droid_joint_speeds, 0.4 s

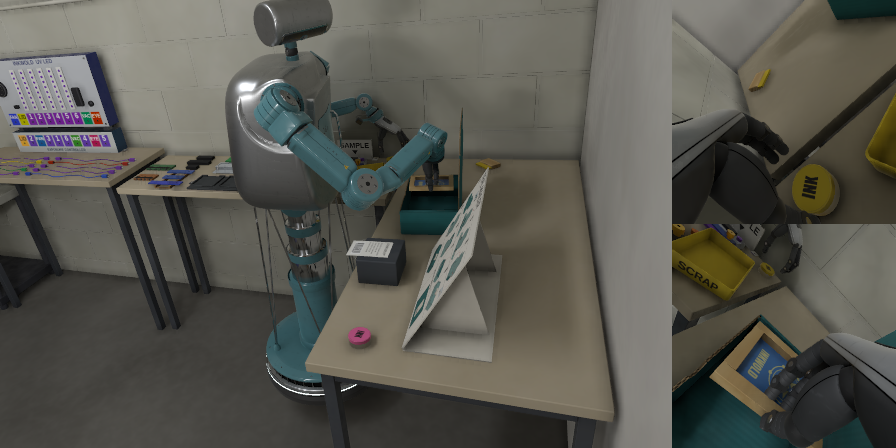R joints 48 16 -51 92 62 -75 -33, 442 9 100, 0 0 -100, 8 100 0, 9, tips 15 29 124, 25 51 125, 3 53 125. L joints -33 31 37 122 58 -63 -21, 288 443 58, 0 0 -100, -98 17 0, 71, tips 15 -4 124, 21 -90 126, 4 -90 126. Torso joints 346. Base. Camera 462 -1526 811, -19 86 -47, 98 16 -12

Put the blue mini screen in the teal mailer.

[-0.16, -0.10, -0.07, -0.49, -0.04, 0.35, -0.41, 1.00, 0.000, 0.000, 0.000, 0.000, -0.009, -0.005, -0.001, 0.003, 0.003, 0.00, 0.00, 0.00, 0.00, 0.00, 0.00, 0.00, 0.26, 0.000, 0.000, 0.000, 0.000, 0.000, 0.000, 0.000, 0.000, 0.000, 0.000, 0.000, 0.000, 0.000]
